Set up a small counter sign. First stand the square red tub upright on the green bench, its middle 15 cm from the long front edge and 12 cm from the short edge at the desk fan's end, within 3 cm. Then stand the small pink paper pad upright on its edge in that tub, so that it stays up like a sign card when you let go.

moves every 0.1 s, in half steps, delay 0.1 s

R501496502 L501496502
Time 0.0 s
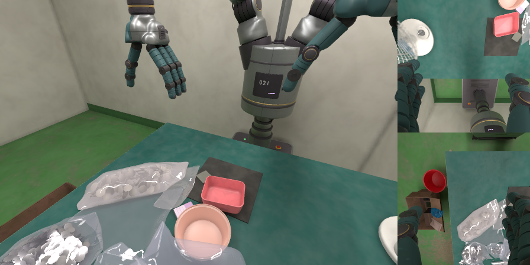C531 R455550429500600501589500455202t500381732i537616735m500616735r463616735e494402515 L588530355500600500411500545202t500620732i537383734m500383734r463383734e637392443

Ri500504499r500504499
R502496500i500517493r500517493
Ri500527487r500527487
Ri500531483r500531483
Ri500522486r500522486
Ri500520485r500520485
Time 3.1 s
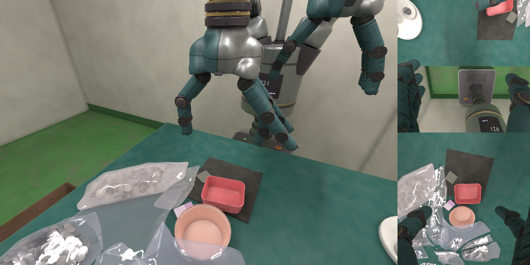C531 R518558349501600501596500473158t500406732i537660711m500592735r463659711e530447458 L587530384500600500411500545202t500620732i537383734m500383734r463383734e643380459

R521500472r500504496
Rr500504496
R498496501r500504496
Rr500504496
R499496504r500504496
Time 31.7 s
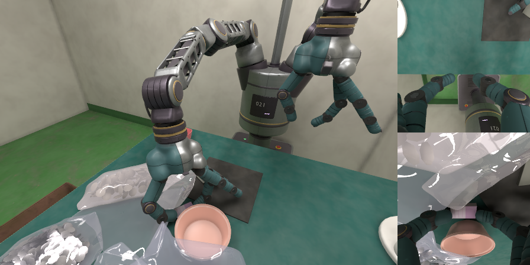C531 R491616335512597477588500547051t500459711i537665706m500539714r463664707e513510460 L587562384500600500411500545042t500537732i537336707m500466735r463336707e644413459

Rm500500501
hold
Ri500499501
Rm500499500
hold
Rt500500499
Rt500502498i500498501m500497499
Rt500504498i500494505m500494499r500496504
Ri500490508m500495498r500492507
Ri500490508r500490508
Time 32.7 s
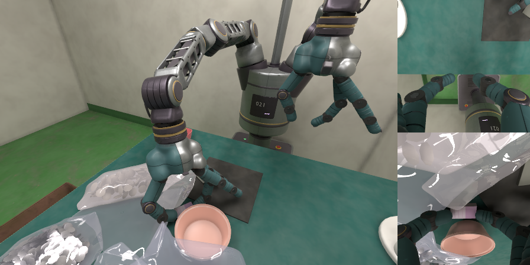C531 R491616335513597478588499547049t500460711i537663707m500538714r463662709e513510460 L587562384500600500411500545042t500537732i537336707m500466735r463336707e644413459

Ri500490508r500493506
Rt500502499i500490508m500497499r500497502
Ri500490508m500497499
Rt500503498i500490508r500501499
R500500500i500490508m500497498
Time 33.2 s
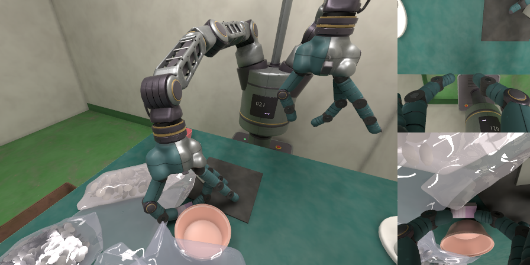C531 R491616335513597478588498547047t500460710i537658712m500536713r463647721e514511459 L587562384500600500411500545042t500537732i537336707m500466735r463336707e644413459

R500494500497500503500i500490508r500503497
R501488502t500504498i500490508m500495498r500501499
R501480502i500490508m500495498r500500499
R504474507i500490507r500501499
R509468513i500489507r500502499
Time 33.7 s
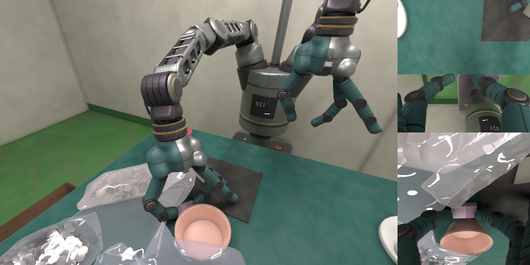C531 R492614335513597478588499547047t500461709i537650719m500536712r463640726e512506461 L587562384500600500411500545042t500537732i537336707m500466735r463336707e644413459

R512466517i500491506
R512464517i500490506r500504497
R509472513
R506484508
R503494505i500496502
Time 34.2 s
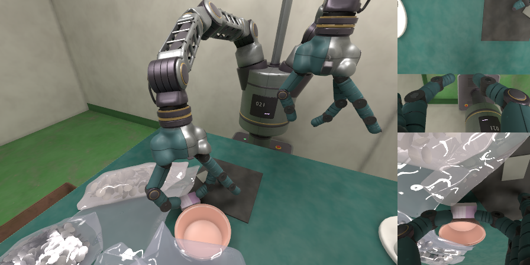C531 R494607338511597477588501547047t500461709i537635728m500536712r463637728e508494465 L587562384500600500411500545042t500537732i537336707m500466735r463336707e644413459

hold
Ri500496502r500506496
hold
hold
R502496500i500497501
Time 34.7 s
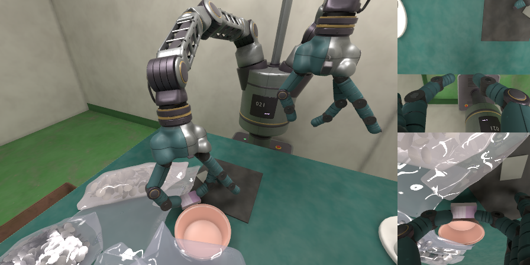C531 R494607338512597477588500547047t500461709i537630730m500536712r463636728e508495465 L587562384500600500411500545042t500537732i537336707m500466735r463336707e644413459

hold
hold
Ri500497501
R501494504
R501490506
R500472516497500497500
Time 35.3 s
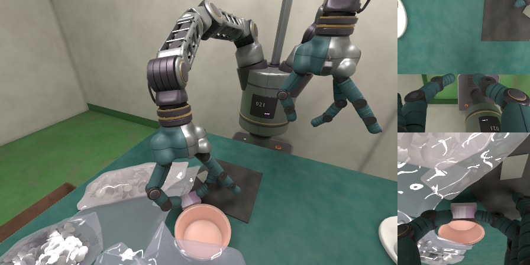C531 R494607338512597477588500547047t500461709i537625732m500536712r463637728e508495465 L587562384500600500411500545042t500537732i537336707m500466735r463336707e644413459

R501448529495498495500
R499426547490496491500
R499420562486494488500 L497496505
R496438577480492481500 L479494509501502502500
R499458582476490473500 L459492515503504505500
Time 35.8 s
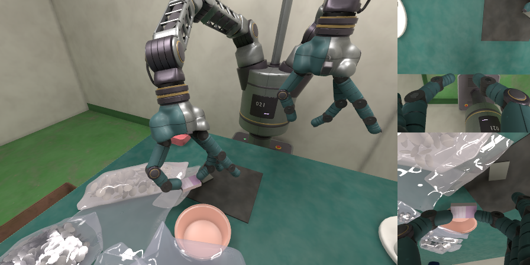C531 R495592348517593468587500549047t500461709i537625732m500536712r463637728e492473484 L587562384500600500411500545042t500537732i537336707m500466735r463336707e643413458

R494476583474488473500e400494616 L439490520502506507500
R498478578476488473500 L424488525504508509500
R500478574476488472500 L419486528506508510500
R499480572476488472500 L415486529507508512500
R497482571476488473500 L410486530507508512500
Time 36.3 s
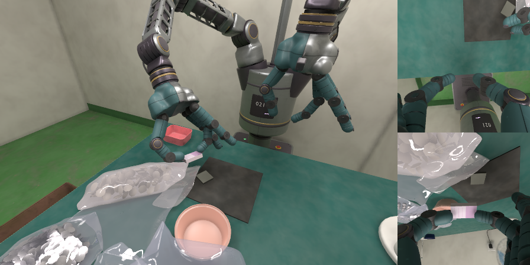C531 R495586368538578451582496557047t500461709i537625732m500536712r463637728e469473515 L569560390494600505414492550042t500537732i537336707m500466735r463336707e637415457

R499480572476488473500 L410486530507508512500
R499480572476488473500 L410486532507510512500
R499480574474488473500 L406486531507510514500
R502482575472488473500e447636609 L404488530507508514500
R501482570472488473500e457666609 L410490530507508514500
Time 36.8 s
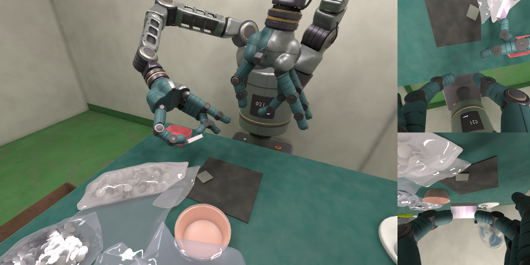C531 R496582384554560441576495564047t500461709i537625732m500536712r463637728e456487539 L546557398487598512419482556042t500537732i537336707m500466735r463336707e630418454

R500482566474490473500e473684603 L415494527505508512500e485518486
R499484562475490475500e490690590 L420498524505506512500e466530477
R500484560475490477500e508688578 L421500522506506510500
R500486558477490478500e524686563 L423504520506506510500
R500484558477492476500e537680550 L423504520504504509500
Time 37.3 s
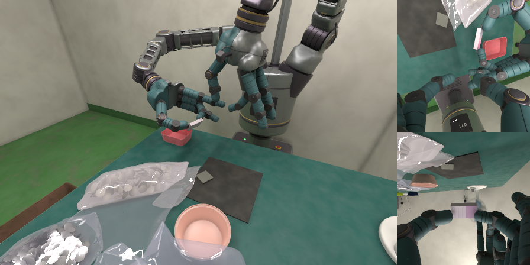C531 R496577401568534435570497571047t500461709i537625732m500536712r463637728e451526566 L522556405480596518425473560042t500537732i537336707m500466735r463336707e620425450

R503486556477490478500e549672537 L425502521503504511500
R502488550480492481500e552650523 L433500521502504509500
R503490540483494484500e547618509 L449500514502502507500
R505492524490494489500e532572497 L471498509
R504496509495496495500 L493498502
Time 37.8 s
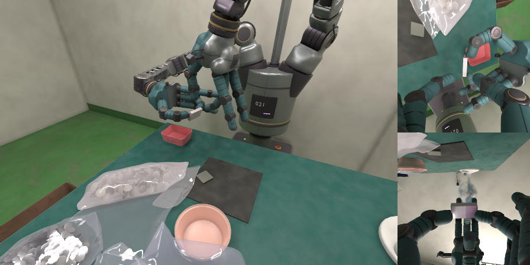C531 R496573415575511435565499576047t500461709i537625732m500536712r463637728e462565578 L502558411476594523429467562042t500537732i537336707m500466735r463336707e609433448

L504498499499500504500
hold
L504496501
hold
hold
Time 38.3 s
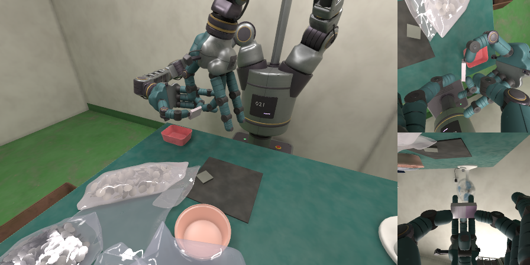C531 R497573415576509436564499577047t500461709i537625732m500536712r463637728e463567577 L502558411475594523430466562042t500537732i537336707m500466735r463336707e610432448

R504496499 L504494501
hold
hold
R504496501
hold
L501504502t500496500m500505500
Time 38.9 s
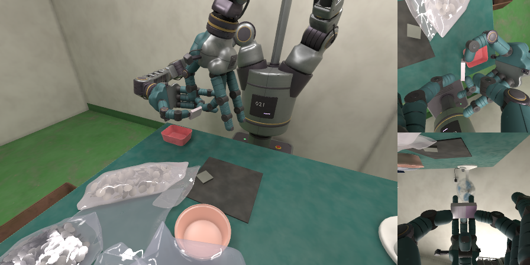C531 R497573415576509436564499577047t500461709i537625732m500536712r463637728e463567577 L502557411475594523430466562042t500537732i537336707m500466735r463336707e610432448

L497526505t500495500
L492542508500500502500t500495500m500505500
L490544508t500495500m500505500
L494528507t500495500m500505500
L499510504498500501500t500495500m500505500
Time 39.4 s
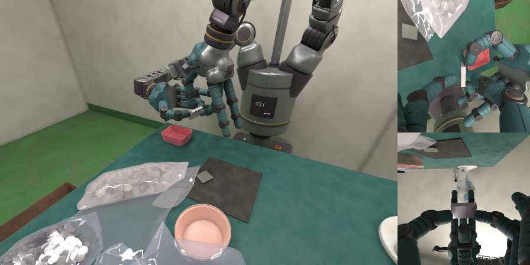C531 R497573415576509436564499577047t500461709i537625732m500536712r463637728e463567577 L500565412474594523430466562031t500531732i537336707m500472735r463336707e608435446

Lt500495500m500505500
Lt500495500m500505500
L504496501500500500500t500495500m500505500
L502498500t500495500m500505500
Lt500495500m500505500
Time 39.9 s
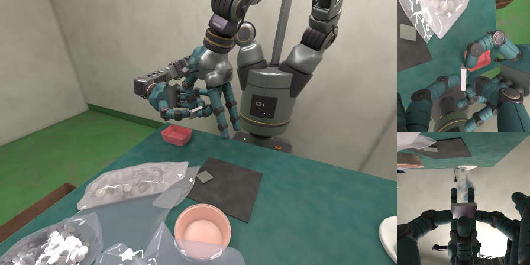C531 R497573415576509436564499577047t500461709i537625732m500536712r463637728e463567577 L500567412474594522430466563016t500524732i537336707m500480735r463336707e607435446

Lt500495500m500506500
Lt500495500m500501500
Lt500499499i500501501m500504498r500501501
Lt500497498i500508507m500508496r500505505
Li500510508r500510509
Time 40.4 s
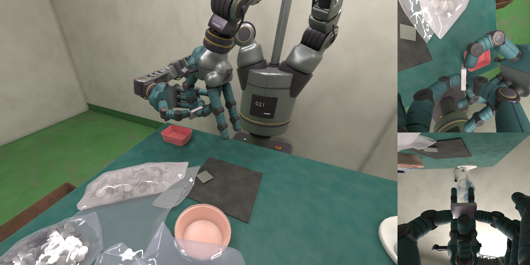C531 R497573415576509436564499577047t500461709i537625732m500536712r463637728e463567577 L500567412474594522430466563008t500520732i537337707m500483735r463336707e607435446

Lt500496498i500510508m500508497r500511509
Li500510508r500510508
Li500510507r500509507
Rt500502499m500497499r500503498 Lt500496499i500511507r500508506
Rt500501500m500499500r500501500 Li500509506r500504503
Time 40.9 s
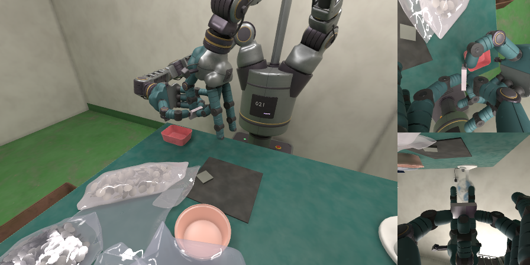C531 R497573415576509436564499577047t500461709i537625732m500536712r463637728e463567577 L500567412474594522430466563007t500520731i537354721m500484734r463351720e607436446

Rt500500501m500501502 Li500509506
Rt500498503m500502504 Li500508504
Rt500497506m500503506r500500501 Li500504502
Rt500496508m500503507r500501500 Li500503501
Rt500494511i500516492m500505510r500511493 Li500503501
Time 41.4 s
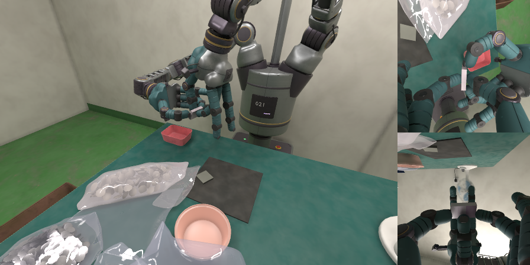C531 R497573415576509436564499577053t500458713i537625732m500540718r463638727e463567577 L500567412474594522430466563007t500519732i537365727m500484735r463354721e607436446

Rt500492509i500522488m500505509
Ri500522487m500502504r500518487
Rt500501499i500521485m500499499r500517487
Ri500517487r500510492
Rt500504497i500512490m500500498r500508493
